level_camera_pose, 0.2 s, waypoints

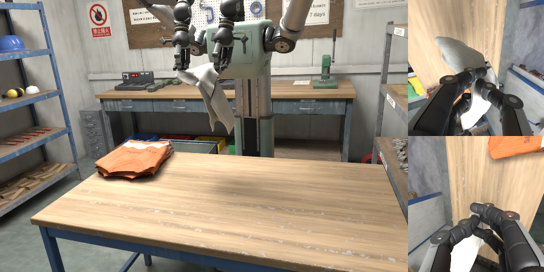R -113 157 1330, -12 92 -37, 19 39 90, 0, tips 0 -3 142, 23 0 143, 0 14 149, -23 -1 143. L 44 158 1241, -26 92 -29, -42 -38 -83, 0, tips 0 8 144, 23 7 143, 0 -10 149, -23 4 145. Base. Camera 1449, -3 33 94, 100 8 0
R472539583488592463519539590000t500500500i500500500m500500500r500500500 L511539560474592471458462417000t500500500i500500500m500500500r500500500 B500500500

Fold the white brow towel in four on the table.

R471540581488592463520539590000t500507496m500487495r500501500 L510540559474592471458462418000t500485493m500515494r500505497 B502500499
